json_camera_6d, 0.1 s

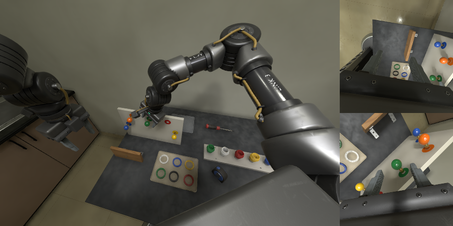R -108 38 578, -32 49 81, -72 -68 12, 64. L -313 93 408, 0 71 70, 30 -67 68, 64. Base. Head -19 45. Camera 683, 0 -71 -70
{"right": {"position": [-0.108, 0.038, 0.578], "rotation": [-0.613, 0.549, -0.568, -0.723, -0.680, 0.122], "gripper": 0.064}, "left": {"position": [-0.313, 0.093, 0.408], "rotation": [-0.954, -0.212, 0.211, 0.299, -0.669, 0.681], "gripper": 0.064}, "base": [0.000, 0.000, 0.000], "head": [-0.323, 0.777]}

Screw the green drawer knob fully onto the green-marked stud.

{"right": {"position": [-0.113, 0.044, 0.571], "rotation": [-0.842, 0.362, -0.401, -0.497, -0.810, 0.312], "gripper": 0.064}, "left": {"position": [-0.313, 0.093, 0.408], "rotation": [-0.954, -0.212, 0.211, 0.299, -0.669, 0.680], "gripper": 0.064}, "base": [0.000, 0.000, 0.000], "head": [-0.323, 0.777]}
